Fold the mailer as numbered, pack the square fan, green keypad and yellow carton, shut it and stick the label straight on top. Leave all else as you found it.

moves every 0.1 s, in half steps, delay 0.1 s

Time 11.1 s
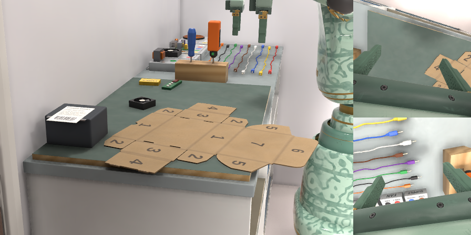C518 R558577754501600500482500402110e587522820 L567566656500600501483501402110e611528600

hold
B500501500
B500503499
L502500500 B499506499
B498509498
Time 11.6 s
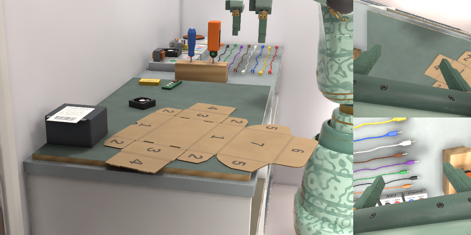C518 R558577753501600500482500402110e587522819 L567566655500600501482501402110e610528599

R502498500 B498513498
B498516497
B497519497
B496521496
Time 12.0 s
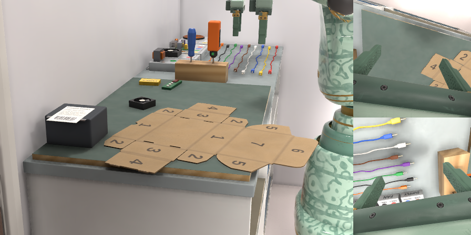C518 R558577747501600500481500402110e588522813 L566567649500600501482501402110e609528593

B496524496
B496527495
B496529494
B495532494
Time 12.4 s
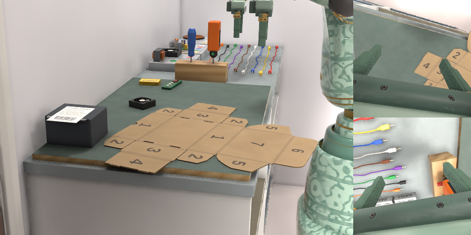C518 R558577737501600500480500402110e589522802 L564567639500600501480501402110e607528582

B494535494
B494538493
B494540493
B494542492
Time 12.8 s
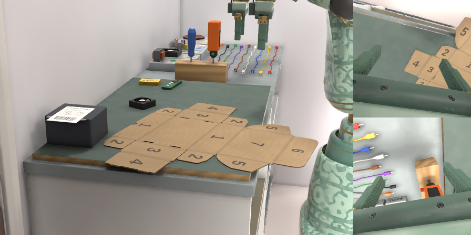C518 R558577725501600500478500402110e590522792 L563566627500600501478501402110e604528571

B493543492
B493546492
B493548491
B493549491
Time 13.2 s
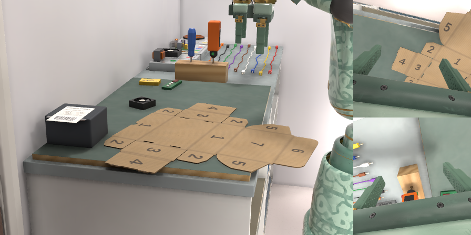C518 R557577706501600500475500403110e591522769 L559566607500600501476501403110e598528549

B492550491
B492552490
B492553490
B492553491
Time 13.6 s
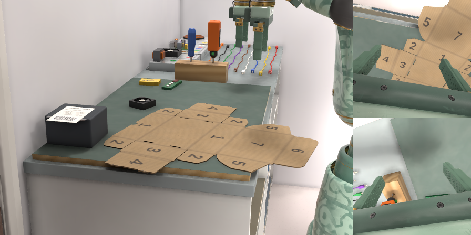C518 R555577686501600500472500404110e591522749 L555566588500600501473501404110e592528528

B492554490
B492556490
B491556490
B491557490
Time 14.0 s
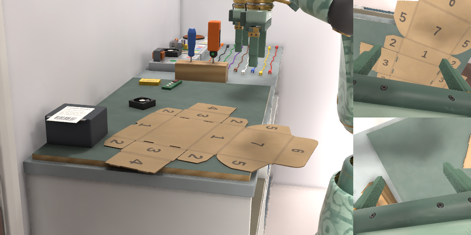C518 R553577665501600500470500405110e591522727 L549567567500600501470501405110e585528506

B492556489
L500498500 B492555490
R500500500 B492555490
B491556490
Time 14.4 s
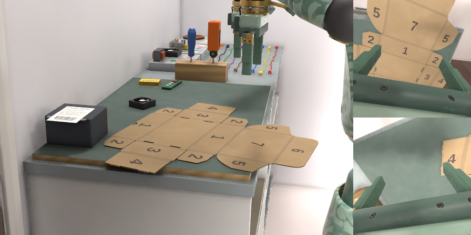C518 R551577647501600500467500406110e590522710 L544566549500600501467501406110e580528490

B491556490
B492554490
B492553490
B492552490
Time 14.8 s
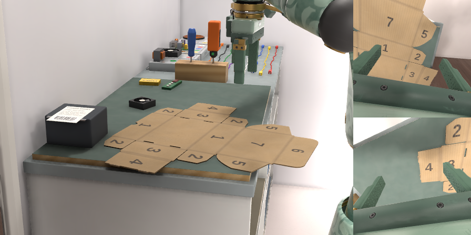C518 R547577626501600500464500407110e589522688 L538566528500600501464501407110e571528468

B492551491
B493550491
B493548491
B493547491
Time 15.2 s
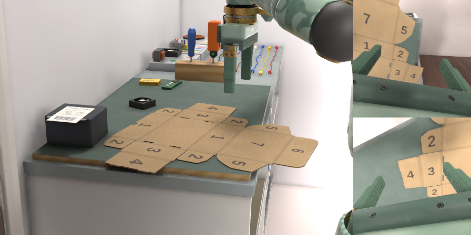C518 R544577607501600500461500408110e587522668 L531566510500600501462501408110e563528449

B493544492
B493542493
B494541493
B494538493
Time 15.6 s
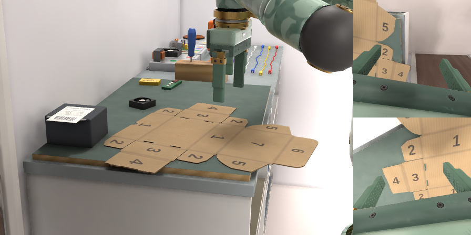C518 R540577591501600500459500409110e585522650 L526566494500600501459501409110e556528432

B495536493
B495533494
B495531494
B495528495
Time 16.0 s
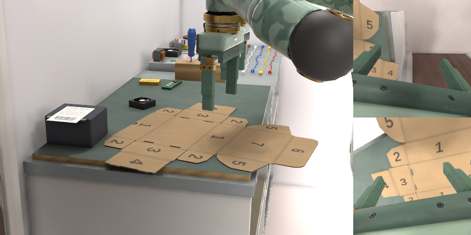C518 R537577577501600500457500410110e582522633 L520566480500600501457501410110e548528415

B496525496
B497522496
B497519496
B497516497
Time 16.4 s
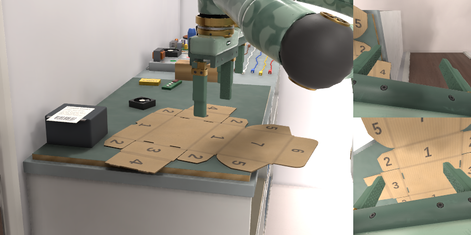C518 R535577569501600500456500410110e581522626 L517566473500600501456501410110e544528408

B498513498
B499511498
B499507498
B499504499
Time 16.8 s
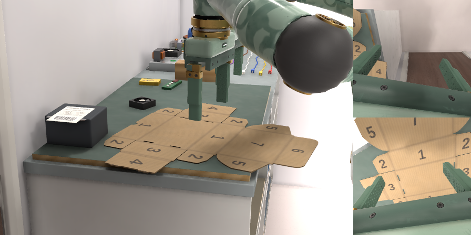C518 R533577565501600500455500410110e580522620 L514567468500600501456501410110e541528403

hold
hold
hold
hold
R502500498498500500500
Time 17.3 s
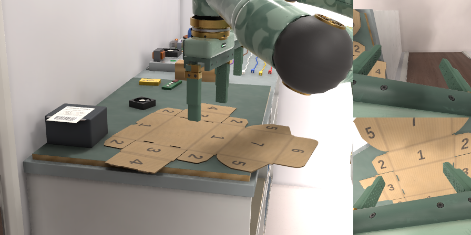C518 R533577565501600500455500410110e580522620 L515566468500600501456501410110e541528402

R504500491496500499500
R507502484491500496500e500500500
R508504476485500495500e500504502
R508504470481500496500e501510504
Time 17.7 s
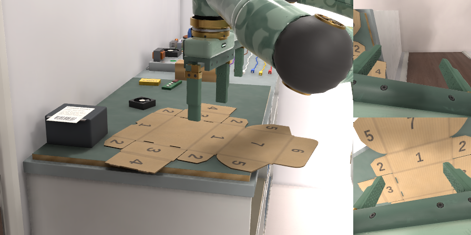C518 R534578563502600496456498410110e580523620 L515566468500600501456501410110e541528402

R511502463476502492500e501514506
R514500455472504491500e501512506
R512496449468504490500e501514506
R513490442461506489500e504518509
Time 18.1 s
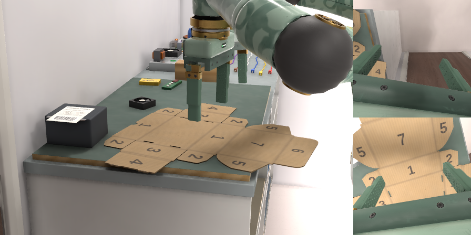C518 R536578553508597476453482413110e580526621 L515566468500600501456501410110e541529402

R514484436457510488500e504518509
R511476433455514486500e503518507
R505466430450518483500e504522509
R499454431445522480500e504524509
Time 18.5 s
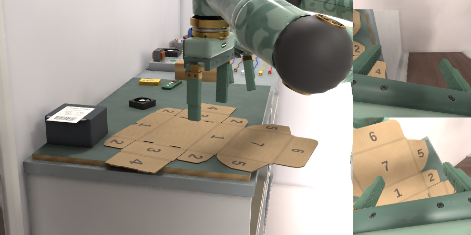C518 R539574539513583446443461427110e580530622 L515566468500600501456501410110e541528402

R490444437443526478500e506526511
R479434443442532475500e506528511
R466426452439538471500e506530511
R451426469441542469500e509530513
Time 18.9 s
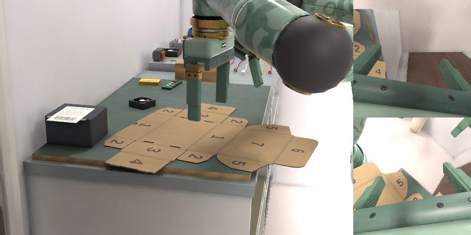C518 R536563527511555417426449456110e581533624 L515566468500600501456501410110e541528402

R438426484442548462500e508532511
R425430500443552456500e510534510
R412442521444554454500e510534510
R402460541447556449500e510534510
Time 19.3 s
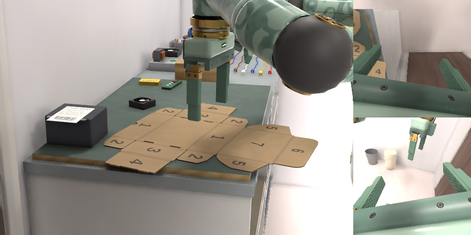C518 R520546523484511402405470512110e583541626 L515566468500600501456501410110e541528402

R395482559448560443500e512534510
R392498574454562440500e512530508
R395512588460562441500e509522506
R397526599464564440500
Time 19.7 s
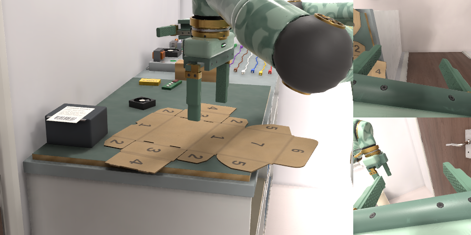C518 R498543537443494418419521554110e585546628 L515566468500600501456501410110e541528402

R412548605469562435500e505514505
R434566602473558432500e505514505
R461582593476550429500e507510505
R486594584478546427500e507512503
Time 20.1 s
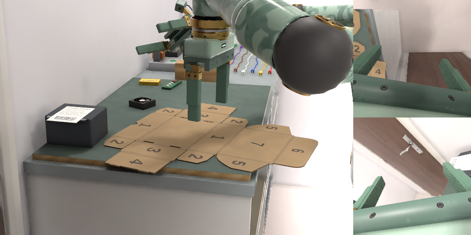C518 R482553556417511445462560570110e586548629 L515566468500600501456501410110e541529402

R510600573484540428500e505510503
R525596566499532433500e502502502
R533582565515522442500e498490500
R542566561525514448500e496484499
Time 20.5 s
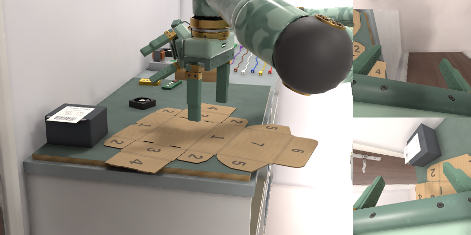C518 R483576574422555470524571566110e587549629 L515566468500600501456501410110e541528402

R550554558527506450500e496482499
R555540551526500454500e495482497
R557532544524498457500e495484497
R557522542523496459500e495484497
